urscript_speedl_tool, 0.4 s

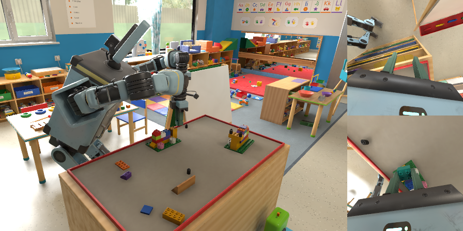R 37 487 1098, 1 100 0, 38 0 -92, 30. L 57 433 1465, 0 100 -1, 97 0 25, 42. Base. Camera 598, 1 38 92, 100 -2 0

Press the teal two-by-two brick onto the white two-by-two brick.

speedl(in_tool([-0.197, 0.029, -0.022, 0.00, 0.00, -0.73]), a=5) # right
rq_move(255) # right
speedl(in_tool([0.000, 0.000, 0.000, 0.00, 0.00, 0.00]), a=5) # left
rq_move(157) # left
set_base([0.000, 0.000, 0.000])
